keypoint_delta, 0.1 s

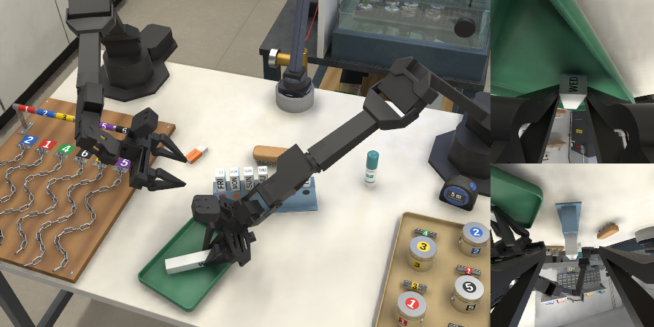R -188 889 855, 84 55 3, -2 -2 100, 66. L -140 987 704, -66 74 -14, 20 0 -98, 25. Camera 1739, -4 72 70, 100 6 0

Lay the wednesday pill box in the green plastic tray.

L498501500502503511506503489
